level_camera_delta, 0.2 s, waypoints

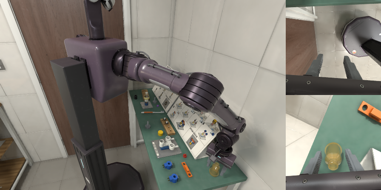R 355 657 441, 0 100 0, -70 0 72, 54. L -223 579 1063, 1 100 0, 10 0 -100, 47. Base. Camera 701, 0 49 87, 100 0 0

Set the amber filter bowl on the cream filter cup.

R501501500500500500500 L498500500500500500500 B500500500
